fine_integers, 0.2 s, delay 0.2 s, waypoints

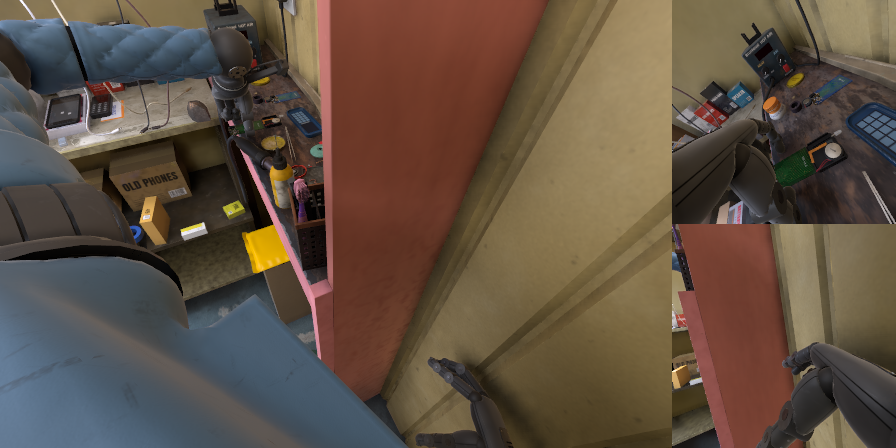R 301 18 791, -13 79 -60, 88 37 31, 96, tips 17 -13 122, 29 106 123, 6 107 125, -18 107 121. L 428 644 989, 0 -1 -100, -28 -96 1, 29, tips 17 -15 108, 27 -78 109, 6 -44 75, -13 -40 67. Camera 105 55 1386, 48 45 -76, 68 -73 0
30140,1805,79143,-11693,-20934,-9484,9600,1683,-1268,12194,2906,10595,12350,560,10699,12462,-1797,10678,12109,42816,64357,98933,31021,-4426,-19,2931,1668,-1494,10792,2682,-7779,10875,560,-4372,7479,-1311,-4040,6695

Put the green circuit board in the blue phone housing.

30167,1812,79136,-11685,-20935,-9501,9600,1682,-1267,12195,2905,10593,12350,560,10697,12462,-1797,10676,12109,42870,64355,98399,31024,-4491,-26,2902,1676,-1471,10790,2641,-7790,10868,560,-4396,7459,-1347,-3996,6693
